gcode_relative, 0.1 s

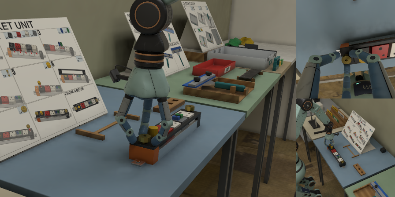R 358 69 855, 0 0 -100, -65 -76 0, 33, tips 0 -25 146, 23 6 145, -20 16 146. Base. Camera 28 750 1145, 42 -87 -26, -89 -45 6

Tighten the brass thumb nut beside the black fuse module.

G91 G1 X0.0 Y0.0 Z0.0 A0.0 B0.0 C0.0 S36.3
